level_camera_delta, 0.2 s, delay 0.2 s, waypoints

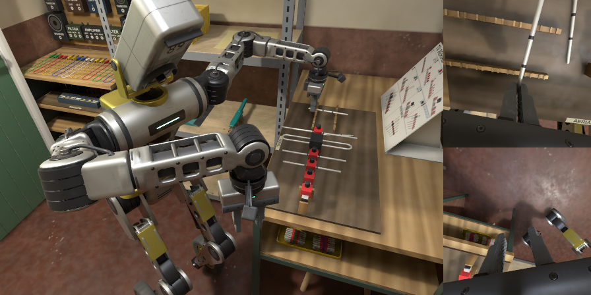R 29 536 421, 0 100 0, -98 0 -18, 35. L 331 654 1071, 1 100 0, -41 0 -91, 4. Base. Camera 1547, -3 61 79, 100 5 0

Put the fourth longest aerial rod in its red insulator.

R499500500 L510480420500550500496 B500500500
